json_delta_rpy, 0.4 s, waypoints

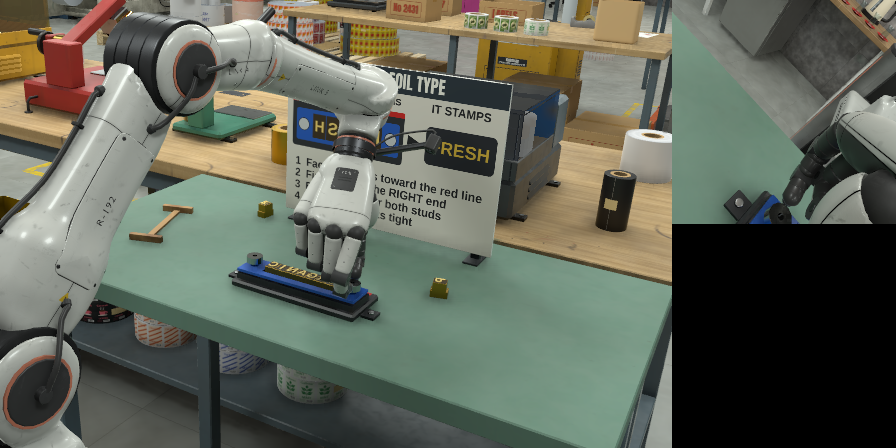R 537 -200 36, 1 2 -100, -99 -10 -2, 13, tips 25 42 154, 25 91 156, 9 62 100, -13 58 86, -31 57 78. Base. Camera -450 -521 553, 88 31 -37, 35 -94 4

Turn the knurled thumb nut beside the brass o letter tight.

{"arm": {"position": {"x": -2.3, "y": -2.7, "z": 1.7}, "rotation": {"roll": -0.8, "pitch": 0.6, "yaw": 50.5}, "thumb": {"thumb_x": -0.2, "thumb_y": -0.1, "thumb_z": 0.0}, "index": {"index_x": -0.1, "index_y": 0.2, "index_z": 0.4}, "middle": {"middle_x": 0.0, "middle_y": -0.1, "middle_z": 4.3}, "ring": {"ring_x": -0.7, "ring_y": -0.1, "ring_z": 4.4}, "little": {"little_x": 0.9, "little_y": 0.5, "little_z": 3.8}}, "base": {"forward": -0.2, "left": 0.0, "turn_left": 0.0}}
